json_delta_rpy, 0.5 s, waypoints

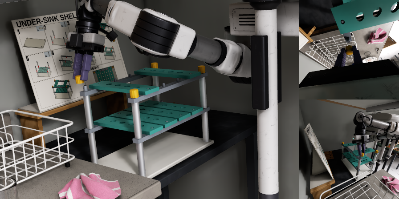R 624 282 1144, 1 34 -94, -100 0 -1, 22. Base. Camera -420 1151 1406, 65 -72 -25, -75 -65 -9

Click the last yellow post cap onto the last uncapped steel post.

{"arm": {"position": {"x": -1.1, "y": -4.9, "z": -2.5}, "rotation": {"roll": -0.2, "pitch": 0.2, "yaw": 0.0}, "grip": 0.00}, "base": {"forward": -0.1, "left": 0.1, "turn_left": 0.0}}
